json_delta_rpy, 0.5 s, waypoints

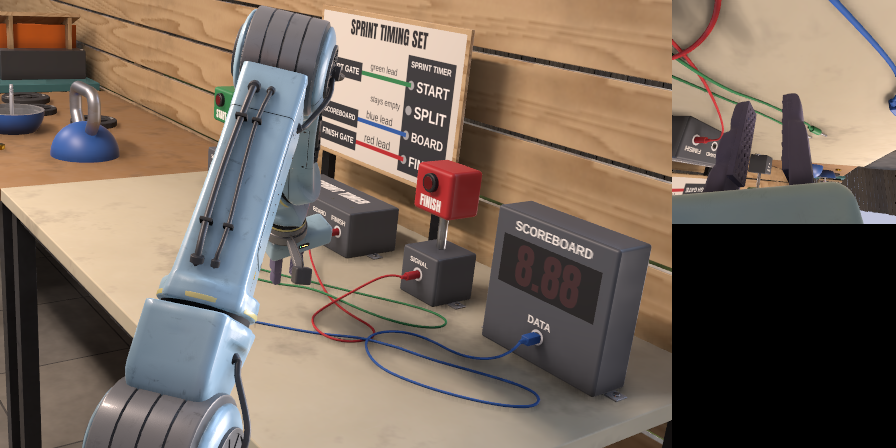R 457 444 68, 19 34 -92, -98 5 -18, 23. Base. Camera -221 -594 552, 57 76 -30, 81 -58 8

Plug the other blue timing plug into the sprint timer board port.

{"arm": {"position": {"x": -60.2, "y": 78.3, "z": -8.5}, "rotation": {"roll": 5.9, "pitch": 17.2, "yaw": 29.6}}, "base": {"forward": 0.0, "left": 0.2, "turn_left": 0.0}}
